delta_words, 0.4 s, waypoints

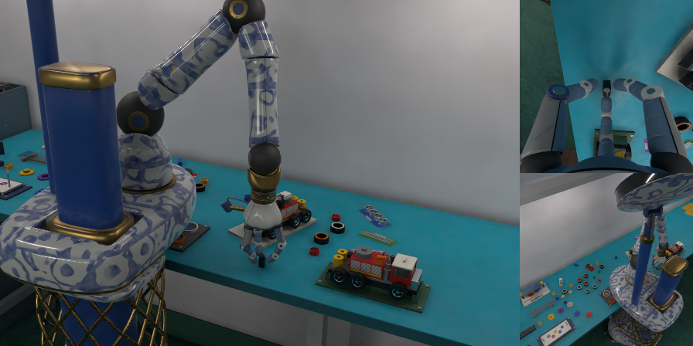R 21 726 1223, 0 100 0, 75 1 66, 27, tips 0 -22 147, 18 11 146, -18 11 146. Base. Camera 757, 1 39 92, 100 -2 0

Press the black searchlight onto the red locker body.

R right 1 down 7 tipaway 0 open 1t500499500i500500500m500500500 B500500500
